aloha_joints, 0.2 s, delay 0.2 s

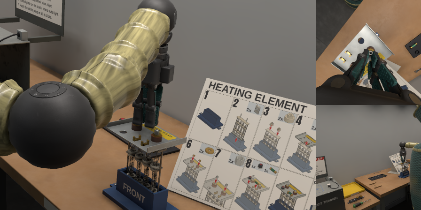R joints 95 56 96 104 96 99 -80, 732 -298 213, -1 1 -100, 78 62 0, 9. Torso joints 593. Camera 169 -1254 646, 49 80 -34, 86 -50 9
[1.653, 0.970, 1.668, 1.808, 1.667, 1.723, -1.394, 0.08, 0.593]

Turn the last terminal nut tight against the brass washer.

[1.670, 0.994, 1.653, 1.840, 1.685, 1.719, -0.569, 0.00, 0.591]
